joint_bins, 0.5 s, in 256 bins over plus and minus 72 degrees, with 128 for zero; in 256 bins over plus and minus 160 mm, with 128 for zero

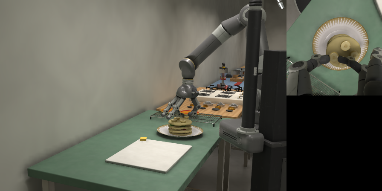R joints 5 9 42 126 -20 54 -68, 390 233 93, -1 4 -100, -7 100 4, 21, tips 0 -24 158, 30 118 163, 0 20 160, -30 119 161. Torso joints 666. Base. Camera -1219 970 510, 94 -29 -17, -29 -96 1

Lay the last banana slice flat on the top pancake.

127 130 127 129 127 125 130 59 128 121 128 128 130 127 128 136 128 128 132 125 128 128 128 128
